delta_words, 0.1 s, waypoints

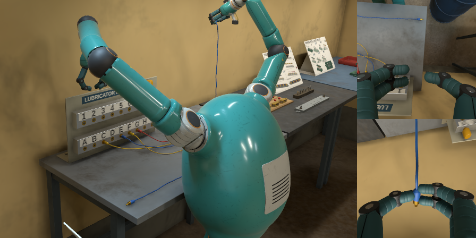R 186 277 2031, -51 61 60, -76 1 -66, 5, tips 0 -11 130, 12 10 130, -12 10 131. L -290 476 1489, 10 99 -9, -66 -1 -75, 24, tips 0 22 129, 12 -20 130, -12 -20 130. Base. Camera 861, 2 36 93, 100 -5 0

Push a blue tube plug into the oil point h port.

R left 32 down 1 near 41 ccw 3 tipleft 2 close 5t500519486i500485491m500482489 L left 1 tipaway 0 close 1t500500500i500499500m500500500 B500500500
